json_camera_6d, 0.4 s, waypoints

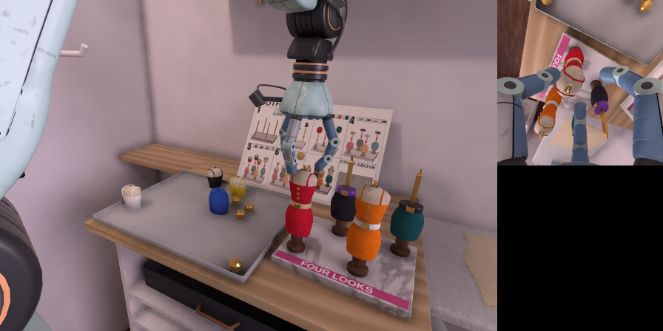R 99 -8 534, -4 94 34, 55 -26 79, 57, tips 0 -36 147, 32 18 147, -31 18 147. Base. Camera 385, 3 -93 -36
{"arm": {"position": [0.099, -0.008, 0.534], "rotation": [-0.836, -0.220, 0.503, 0.548, -0.264, 0.794], "gripper": 0.057, "thumb": [0.000, -0.036, 0.147], "index": [0.032, 0.018, 0.147], "middle": [-0.031, 0.018, 0.147]}, "base": [0.000, 0.000, 0.000]}

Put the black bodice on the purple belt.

{"arm": {"position": [0.051, -0.058, 0.595], "rotation": [-0.866, -0.204, 0.457, 0.499, -0.284, 0.819], "gripper": 0.057, "thumb": [0.000, -0.037, 0.147], "index": [0.032, 0.018, 0.147], "middle": [-0.032, 0.018, 0.147]}, "base": [0.000, 0.000, 0.000]}
